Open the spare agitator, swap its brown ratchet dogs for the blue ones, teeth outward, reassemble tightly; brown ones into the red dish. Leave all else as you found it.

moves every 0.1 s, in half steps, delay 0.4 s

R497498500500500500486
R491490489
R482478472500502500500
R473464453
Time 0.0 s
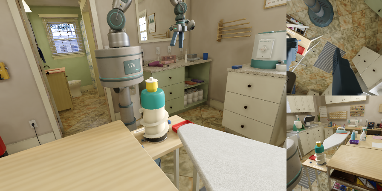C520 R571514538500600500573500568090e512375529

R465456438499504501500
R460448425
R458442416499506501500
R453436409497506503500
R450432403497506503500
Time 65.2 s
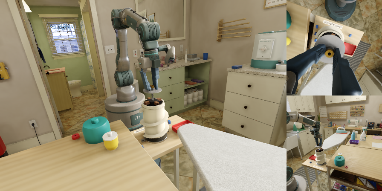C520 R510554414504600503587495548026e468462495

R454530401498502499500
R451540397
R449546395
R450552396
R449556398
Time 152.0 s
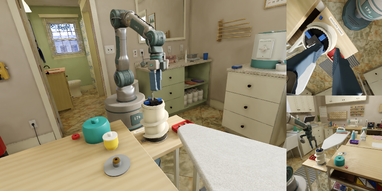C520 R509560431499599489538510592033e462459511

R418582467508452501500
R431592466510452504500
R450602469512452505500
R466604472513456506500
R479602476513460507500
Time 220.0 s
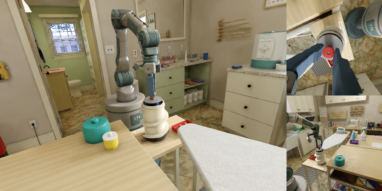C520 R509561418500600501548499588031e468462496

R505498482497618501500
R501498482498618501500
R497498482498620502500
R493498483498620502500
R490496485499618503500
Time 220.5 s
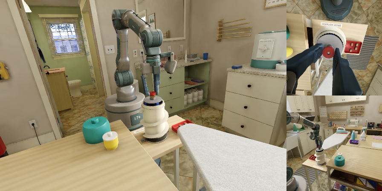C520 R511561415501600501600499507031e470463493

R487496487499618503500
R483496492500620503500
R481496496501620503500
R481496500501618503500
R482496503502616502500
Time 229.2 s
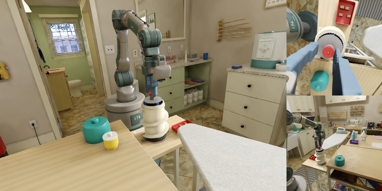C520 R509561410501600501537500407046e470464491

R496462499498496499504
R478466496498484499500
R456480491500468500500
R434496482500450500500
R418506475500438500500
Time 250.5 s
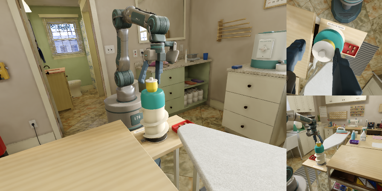C520 R513548417493600496587508548076e470461499

R498452504
R495442504
R484436509501500498500
R471434516503500495500
R460436524505500491500
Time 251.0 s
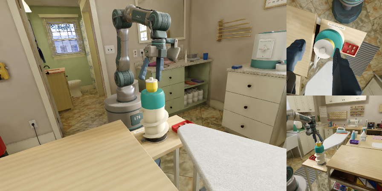C520 R514542418491599495587510548076e469461500

R455442524506500489500
R458450523505500491500
R467460519504500493500
R483478511
hold
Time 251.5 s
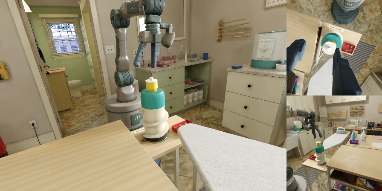C520 R507526421496600498588505548076e463459507

R501500503
hold
hold
hold
hold
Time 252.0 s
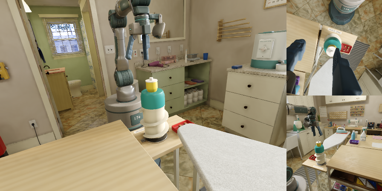C520 R502519424500600500588500548076e461459510

hold
hold
hold
hold
hold
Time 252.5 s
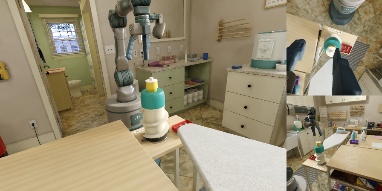C520 R502519424500600500588500548076e461459510

hold
hold
hold
hold
hold
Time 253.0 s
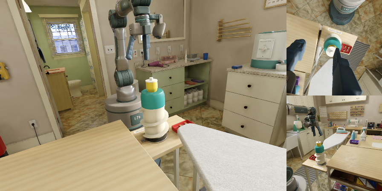C520 R502519424500600500588500548076e461459510

done
